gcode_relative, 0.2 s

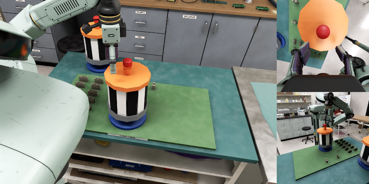R 531 -93 286, 0 0 -100, -91 -41 0, 80. Base. Camera -50 -342 693, 73 19 -65, 28 -96 3

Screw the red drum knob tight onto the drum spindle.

G91 G1 X-16.6 Y36.2 Z0.5
